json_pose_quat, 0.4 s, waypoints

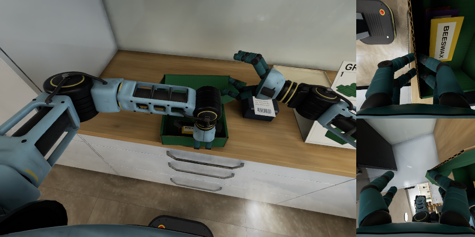R 544 -89 257, 42 91 -1, -22 10 -97, 68, tips 19 -50 131, 19 34 131, -19 59 130, -19 -50 131. L 412 -30 53, 10 -7 -99, 99 1 10, 0, tips 19 5 129, 19 -7 128, -19 -3 129, -19 9 129. Base. Head 10 54. Camera 127 11 562, 58 10 -81, 17 -99 0
{"right": {"position": [0.544, -0.089, 0.257], "rotation": [0.701, -0.669, 0.236, -0.067], "gripper": 0.068, "thumb": [0.019, -0.050, 0.131], "index": [0.019, 0.034, 0.131], "middle": [-0.019, 0.059, 0.130], "ring": [-0.019, -0.050, 0.131]}, "left": {"position": [0.412, -0.030, 0.053], "rotation": [0.061, 0.703, 0.709, 0.012], "gripper": 0.000, "thumb": [0.019, 0.005, 0.129], "index": [0.019, -0.007, 0.128], "middle": [-0.019, -0.003, 0.129], "ring": [-0.019, 0.009, 0.129]}, "base": [0.000, 0.000, 0.000], "head": [0.167, 0.936]}

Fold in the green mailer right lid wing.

{"right": {"position": [0.527, -0.083, 0.244], "rotation": [0.678, -0.700, 0.112, -0.195], "index": [0.019, 0.035, 0.131], "middle": [-0.019, 0.069, 0.126]}, "left": {"position": [0.411, -0.032, 0.054], "rotation": [0.061, 0.706, 0.705, 0.012], "thumb": [0.019, -0.020, 0.112], "index": [0.019, 0.027, 0.101], "middle": [-0.019, 0.032, 0.098], "ring": [-0.019, -0.028, 0.100]}, "base": [0.000, 0.000, -0.001], "head": [0.165, 0.936]}
